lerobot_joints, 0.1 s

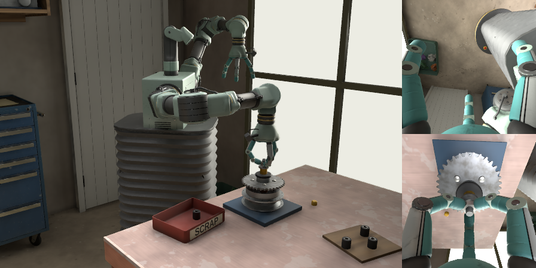R joints 108 64 -102 111 -117 111 79, 435 -354 169, -1 0 -100, -37 93 0, 17, tips 0 -16 133, 15 8 133, -14 9 133. L joints -8 136 44 121 -71 107 -72, 291 248 398, 0 0 -100, 0 -100 0, 142, tips 0 82 147, 71 -41 147, -71 -41 147. Torso joints 316. Base. Camera 442 -1701 636, -16 95 -26, 99 17 0
{"right_j1.pos": 107.6, "right_j2.pos": 64.1, "right_j3.pos": -102.4, "right_j4.pos": 110.9, "right_j5.pos": -117.4, "right_j6.pos": 110.7, "right_j7.pos": 78.5, "right_grip.pos": 12, "right_thumb_x.pos": 0.0, "right_thumb_y.pos": -15.8, "right_thumb_z.pos": 132.9, "right_index_x.pos": 14.7, "right_index_y.pos": 8.4, "right_index_z.pos": 133.2, "right_middle_x.pos": -14.3, "right_middle_y.pos": 8.7, "right_middle_z.pos": 133.2, "left_j1.pos": -8.3, "left_j2.pos": 135.6, "left_j3.pos": 44.5, "left_j4.pos": 120.6, "left_j5.pos": -70.6, "left_j6.pos": 106.9, "left_j7.pos": -72.0, "left_grip.pos": 100, "left_thumb_x.pos": 0.0, "left_thumb_y.pos": 82.0, "left_thumb_z.pos": 146.6, "left_index_x.pos": 71.1, "left_index_y.pos": -41.0, "left_index_z.pos": 146.5, "left_middle_x.pos": -71.1, "left_middle_y.pos": -41.0, "left_middle_z.pos": 146.5, "t1.pos": 315.8, "forward.pos": 0.0, "left.pos": 0.0, "turn_left.pos": 0.0}

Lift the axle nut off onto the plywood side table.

{"right_j1.pos": 107.7, "right_j2.pos": 64.5, "right_j3.pos": -102.4, "right_j4.pos": 111.1, "right_j5.pos": -117.2, "right_j6.pos": 110.2, "right_j7.pos": 76.7, "right_grip.pos": 1, "right_thumb_x.pos": 0.0, "right_thumb_y.pos": -14.8, "right_thumb_z.pos": 131.9, "right_index_x.pos": 11.7, "right_index_y.pos": 6.4, "right_index_z.pos": 131.2, "right_middle_x.pos": -11.4, "right_middle_y.pos": 6.7, "right_middle_z.pos": 131.2, "left_j1.pos": -8.3, "left_j2.pos": 135.6, "left_j3.pos": 44.5, "left_j4.pos": 120.6, "left_j5.pos": -70.6, "left_j6.pos": 106.9, "left_j7.pos": -72.0, "left_grip.pos": 100, "left_thumb_x.pos": 0.0, "left_thumb_y.pos": 82.0, "left_thumb_z.pos": 146.6, "left_index_x.pos": 71.1, "left_index_y.pos": -41.0, "left_index_z.pos": 146.5, "left_middle_x.pos": -71.1, "left_middle_y.pos": -41.0, "left_middle_z.pos": 146.5, "t1.pos": 315.8, "forward.pos": -0.1, "left.pos": -0.1, "turn_left.pos": 0.0}
